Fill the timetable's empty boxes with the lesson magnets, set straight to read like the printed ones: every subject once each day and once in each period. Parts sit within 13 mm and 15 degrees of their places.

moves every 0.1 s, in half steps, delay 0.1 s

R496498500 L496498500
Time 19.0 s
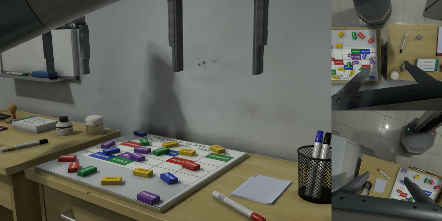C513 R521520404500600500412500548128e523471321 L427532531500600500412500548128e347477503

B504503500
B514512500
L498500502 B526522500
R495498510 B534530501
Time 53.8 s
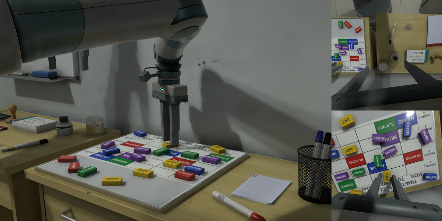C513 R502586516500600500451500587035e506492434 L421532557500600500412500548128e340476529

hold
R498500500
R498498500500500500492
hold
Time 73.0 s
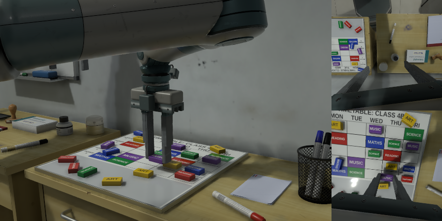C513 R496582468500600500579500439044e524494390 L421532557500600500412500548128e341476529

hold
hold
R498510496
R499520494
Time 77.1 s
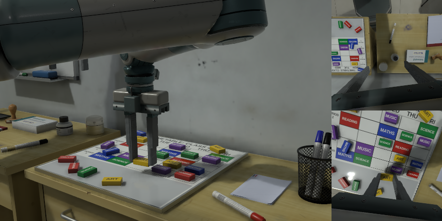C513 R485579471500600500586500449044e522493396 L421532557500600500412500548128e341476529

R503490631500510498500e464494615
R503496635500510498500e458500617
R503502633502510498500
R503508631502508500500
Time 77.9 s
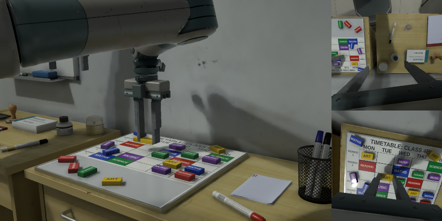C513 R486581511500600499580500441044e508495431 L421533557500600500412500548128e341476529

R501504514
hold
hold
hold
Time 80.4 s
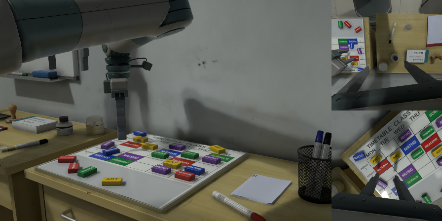C513 R460580519500600500487500401057e497490443 L420532557500600500412500548128e341476529

R441516511500568500500
R467510505500538500500
R486504501500518500500
hold
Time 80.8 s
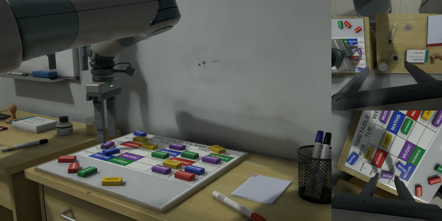C513 R455582520500600500465500406057e493490448 L420532557500600500412500548128e341476529

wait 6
R500498498
hold
hold
R500510498
R502522498
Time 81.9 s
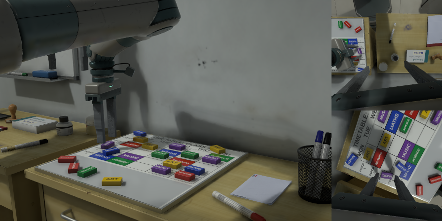C513 R455583520500600500464500407057e493491448 L420532557500600500412500548128e341476529

R502526498
R500520498502500500493
R498512498
hold
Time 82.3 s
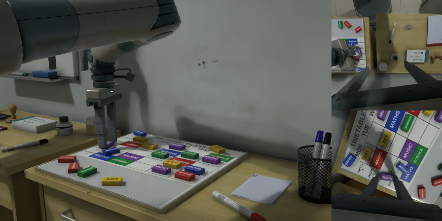C513 R455587520500600500464500407050e494493448 L420532557500600500412500548128e341476529

hold
R500498498500500500491
hold
R500494500
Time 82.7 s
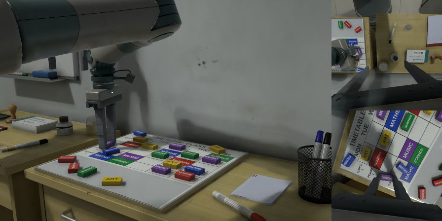C513 R455587519500600500464500407044e494493448 L420532557500600500412500548128e341476529

R500478500
R500462500500502500500
R500462498500512500500
R504472496500526500500e500484496
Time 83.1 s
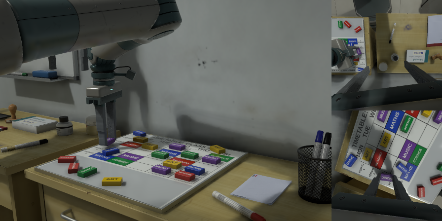C513 R455582520500600500462500407044e494491447 L420532557500600500412500548128e341476529

R511486493500554500500e500488498
R519492492500580500500e505488492
R521494490500600500500e505488492
R523496488500610500500e504492494
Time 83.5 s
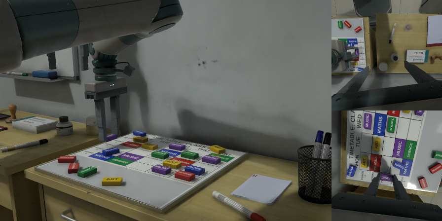C513 R458581518500600500424500436044e495488446 L420532557500600500412500548128e341476529

R523498488500612500500e505490492
R523498488500614500500e505490492
R525500488500614500500e505490492
R523500490500614500500e505492492
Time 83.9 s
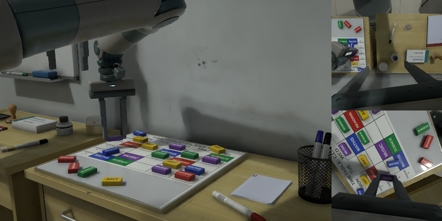C513 R462581517500600500401500488044e496485444 L420532557500600500412500548128e341476529

R523504490500610500500e504496494
R523504490500604500500e504496494
R519504492500584500500e502496496
R513504493500560500500
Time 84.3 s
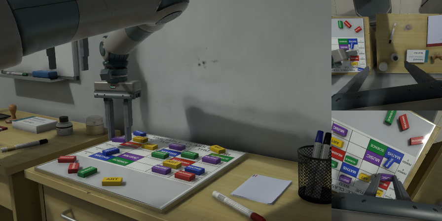C513 R466582515500600500412500547044e497484442 L421532557500600500412500548128e341476529

R504502496500534500500
hold
hold
hold
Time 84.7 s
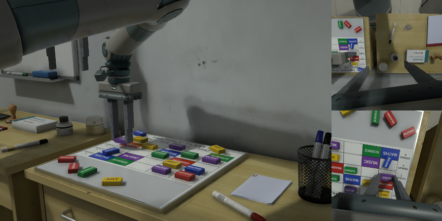C513 R467582515500600500420500560044e497484442 L420532557500600500412500548128e341476529

hold
R498510496
R498520496500502500500
R498524496
R498518498
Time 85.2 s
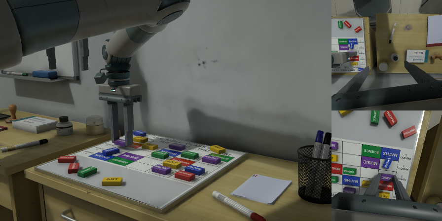C513 R467585515500600500421500561044e498485442 L421532557500600500412500548128e340476529

R498510498
R498506498502500500507
hold
hold
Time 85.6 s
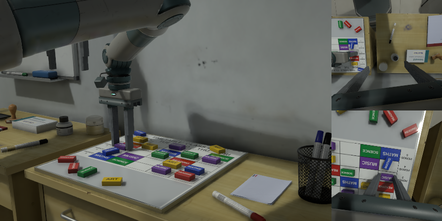C513 R466587515500600500421499561051e498486442 L421532557500600500412500548128e341476529

hold
R498494498
R498476498
R498458496
R495460490500506500500
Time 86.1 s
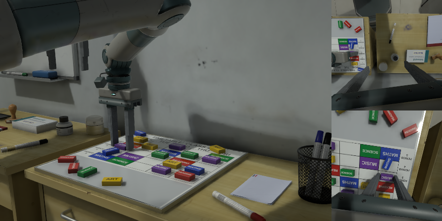C513 R466584515500600501421499561051e498485441 L421532557500600500412500548128e340476529

R488472479500514500486e501478492
R473488458498530500500e503476488
R463498441500540500500e505476484
R465504441500540500500
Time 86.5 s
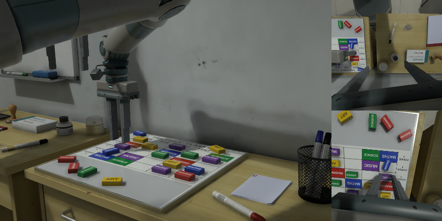C513 R464581511500600500427500569037e499480439 L420532557500600500412500548128e341476529

R474508454500530500500
R486504475
hold
R496500496
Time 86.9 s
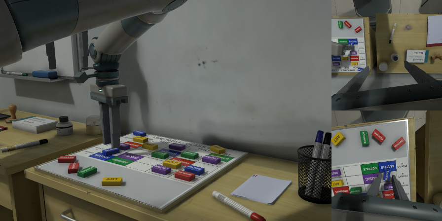C513 R460582504500600501440500580037e500478437 L420532557500600500412500548128e341476529

hold
hold
hold
R498510500
R498520500500502500500
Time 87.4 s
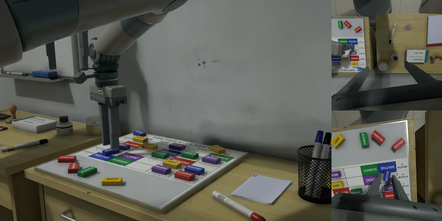C513 R460583503500600500440500580037e500479437 L420532557500600500412500548128e341476529

R498524500
R500518500500500500493
R500512498
hold
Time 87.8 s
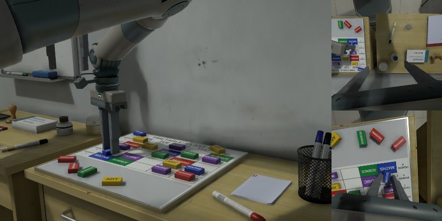C513 R460586504500600500440500580030e500481438 L421532557500600500412500548128e341476529

R498502498
R498498498500500500492
hold
R500494496
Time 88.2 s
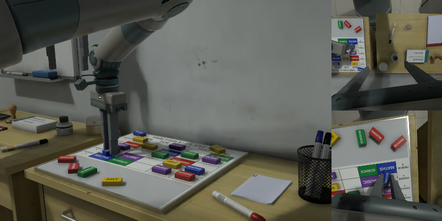C513 R460586503500600500440500580023e500481438 L421532557500600500412500548128e341476529

R498478500
R498462500
R502460500500490500500
R508472499500474500500e500490496
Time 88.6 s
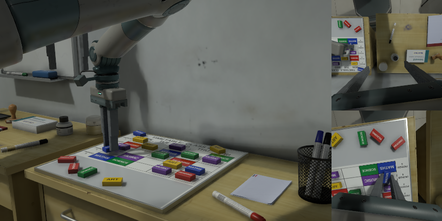C513 R460582504500600500438500578024e500479437 L420532557500600500412500548128e341476529

R522482500500444500497
R532488499500418500500
R538492499500400500500
R542494499500392498500e520522482
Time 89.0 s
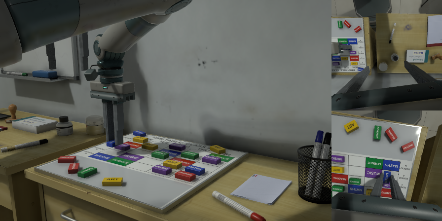C513 R464580504499600500412500548024e503480434 L420532557500600500412500548128e341476529

R544496500500388498500e515518485
R544498500500386498500e515520485
R544500500500384498500e515524487
R544502500500386500500e515526487
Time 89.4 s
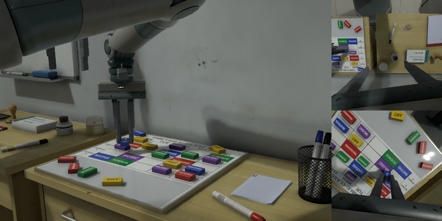C513 R472580504500600500401500484024e506483431 L420532557500600500412500548128e341476529

R542506499500388500500e513526489
R540510499500394500500e511528493
R532508501500414498500
R520506500500438498500
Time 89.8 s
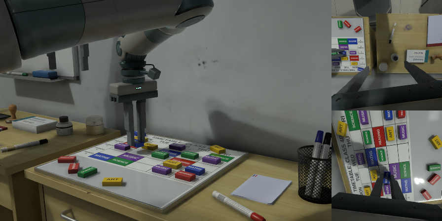C513 R479581504500600500429500430024e508487428 L421532557500600500412500548128e341476529

R510504499500466498500
R504502498
hold
hold
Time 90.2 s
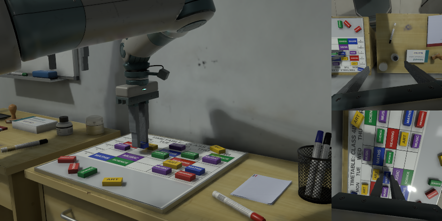C513 R481582504500600500440500420024e509488428 L421532557500600500412500548128e341476529

hold
R498510498500498500500
R496520496
R496524496
R496520498
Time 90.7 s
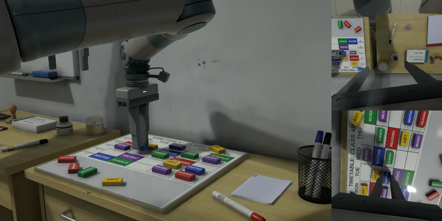C513 R481585504500600500441500420024e509490428 L421532557500600500412500548128e341476529

hold
R498506500502500500506
hold
hold
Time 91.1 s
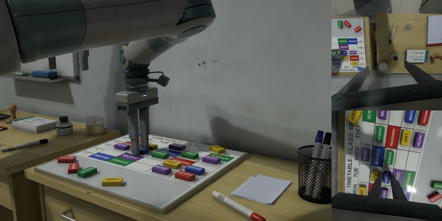C513 R480587504500600500441500420030e509491428 L421532557500600500412500548128e341476529

R500498498500500500500
R498494498
R498476498
R496458498
R486456495500508500500e496476500
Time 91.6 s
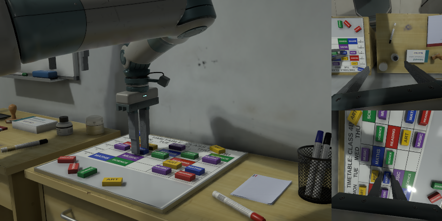C513 R480585504500600500441500420030e509490428 L421532557500600500412500548128e341476529

R469466491500518500527e492474505
R437476483500536500500
R408482472500554500500
R384486466500566500500
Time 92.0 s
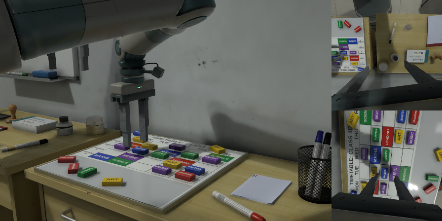C513 R474580502500600500430500428057e508485428 L421532557500600500412500548128e341476529

R373490461500574502500e471472534
R369496461500576502500
R371502461498578502500
R373510461498576502500
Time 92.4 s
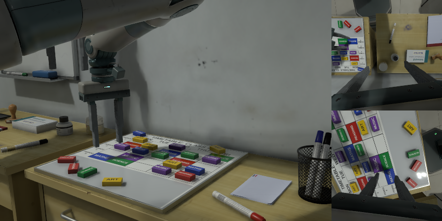C513 R453578496500600501407501463057e502480435 L420532557500600500412500548128e341476529

R381514464500572502500
R404516470500558502500
R434514478500540502500e467496535
R465510487500522500500e480502522
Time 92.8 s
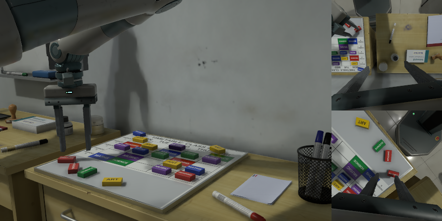C513 R434581490500600500400500504057e495479443 L420532557500600500412500548128e341476529

Re493504509
R494500496
hold
hold
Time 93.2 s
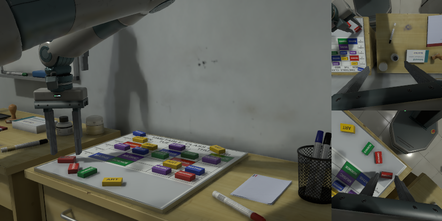C513 R432582489500600500400500508057e494478444 L420532557500600500412500548128e341476529

hold
R500510498
R500522496
R500526496
R500520498500500500493
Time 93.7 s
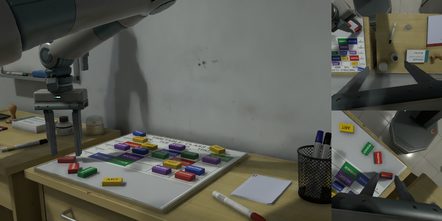C513 R432585489500600500400500508057e494481444 L420532557500600500412500548128e341476529

R500510498
R500504498
hold
R498500498500500500491
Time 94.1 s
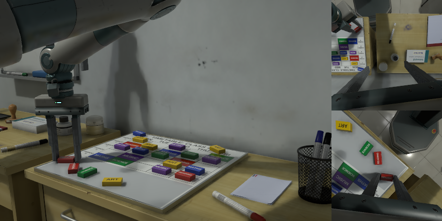C513 R432587489500600500400500508050e494482445 L420532557500600500412500548128e341476529

hold
R500496498
R498478500
R500460498500498500500e501474490
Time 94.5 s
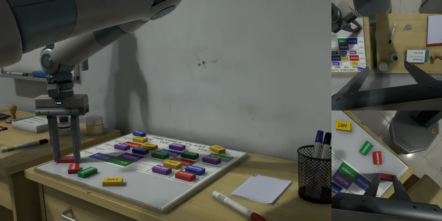C513 R432586489500600500400500508044e494481445 L420532557500600500412500548128e341476529

R510458499500486500500
R522470496500468500500
R547480494500438500500e543530461
R569484494500410500500
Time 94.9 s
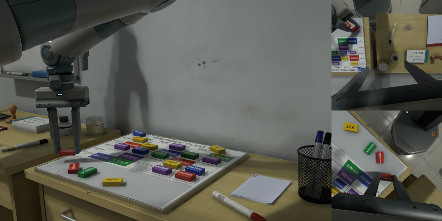C513 R434581489500600500400500497044e497479441 L420532557500600500412500548128e341476529

R585488491500392500500
R589490491500384500500
R589492491500382500500
R587494491500382500500e539514443
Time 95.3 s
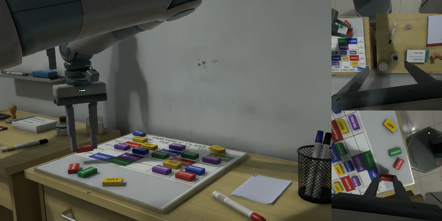C513 R448579488499600500420500439044e507484430 L421532557500600500412500548128e341476529

R589496491500382498500e532512448
R589498491500382498500e530514450
R589502491500382498500e530518450
R587504491500382500500e528522452
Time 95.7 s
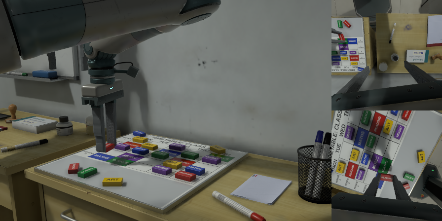C513 R463578487500600500477500403044e513486420 L421532557500600500412500548128e341476529

R587506491500382500500e526518452
R587508491500382500500e522520458
R585512493502382498500e519522461
R575512492502396498500e517522465
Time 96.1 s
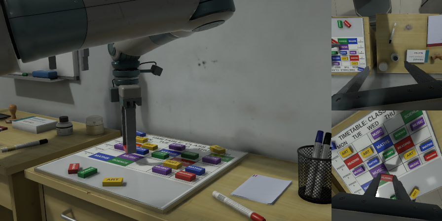C513 R479580486499600499544500410044e517489412 L421532557500600500412500548128e341477529

R559512495502420498500e512516475
R537508495500448500500
R518504497
R504500500500490498500
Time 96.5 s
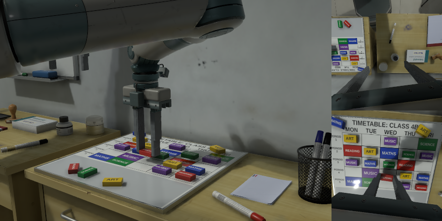C513 R488582485499600500579501439044e519491408 L421532557500600500412500548128e341476529

R500498500
hold
hold
R496508500500500500500
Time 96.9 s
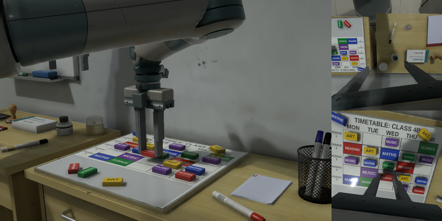C513 R489582485500600500580500440044e519491408 L421532557500600500412500548128e341476529

R496520500
R496524500
R498520500
hold
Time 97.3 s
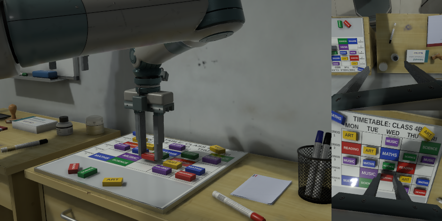C513 R489586485500600500580500440044e519493409 L421532557500600500412500548128e341476529

R498504498500498500507
hold
R498500498
hold
